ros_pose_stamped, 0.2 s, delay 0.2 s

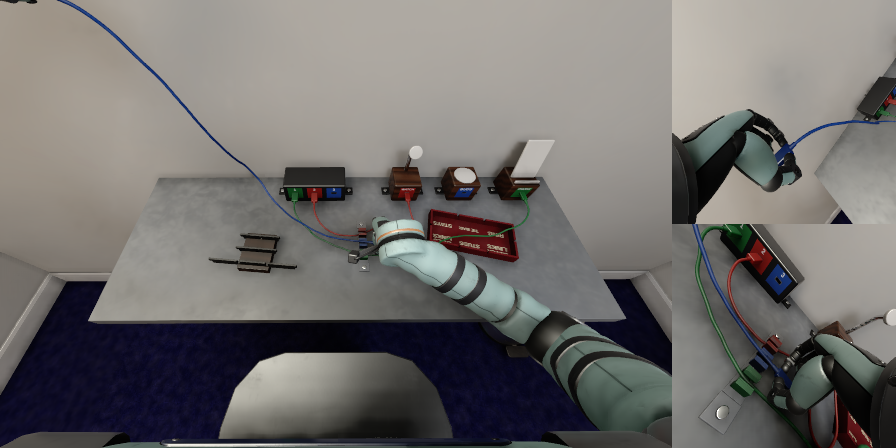R 432 -98 6, 0 -1 -100, 100 -2 0, 3, tips 15 27 91, 16 48 90, 5 38 52. L 462 297 461, 1 15 -99, -99 13 1, 5, tips 16 -26 90, 17 -50 91, 6 -38 53. Base. Head 0 50. Camera 132 1 556, 54 0 -84, 0 -100 0
right_pose: {position: {x: 0.4323, y: -0.0983, z: 0.0057}, orientation: {x: 0.714, y: 0.700, z: -0.003, w: 0.004}}
right_gripper: {position: 0.0031}
right_thumb: {thumb_x: 0.0150, thumb_y: 0.0270, thumb_z: 0.0909}
right_index: {index_x: 0.0158, index_y: 0.0476, index_z: 0.0901}
right_middle: {middle_x: 0.0050, middle_y: 0.0379, middle_z: 0.0524}
left_pose: {position: {x: 0.4616, y: 0.2968, z: 0.4612}, orientation: {x: -0.656, y: 0.751, z: 0.055, w: 0.055}}
left_gripper: {position: 0.0051}
left_thumb: {thumb_x: 0.0156, thumb_y: -0.0261, thumb_z: 0.0905}
left_index: {index_x: 0.0166, index_y: -0.0496, index_z: 0.0910}
left_middle: {middle_x: 0.0056, middle_y: -0.0381, middle_z: 0.0526}
base: {forward: 0.0000, left: 0.0000, turn_left: 0.000}
head: {pan: -0.002, tilt: 0.871}

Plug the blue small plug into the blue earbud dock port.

right_pose: {position: {x: 0.4321, y: -0.1002, z: 0.0061}, orientation: {x: 0.673, y: 0.739, z: -0.015, w: 0.016}}
right_gripper: {position: 0.0000}
right_thumb: {thumb_x: 0.0150, thumb_y: 0.0366, thumb_z: 0.0879}
right_index: {index_x: 0.0179, index_y: 0.0381, index_z: 0.0835}
left_pose: {position: {x: 0.4617, y: 0.2964, z: 0.4613}, orientation: {x: -0.656, y: 0.751, z: 0.055, w: 0.055}}
left_gripper: {position: 0.0000}
left_thumb: {thumb_x: 0.0168, thumb_y: -0.0360, thumb_z: 0.0865}
left_index: {index_x: 0.0174, index_y: -0.0404, index_z: 0.0856}
left_middle: {middle_x: 0.0056, middle_y: -0.0381, middle_z: 0.0525}
base: {forward: 0.0000, left: -0.0002, turn_left: 0.000}
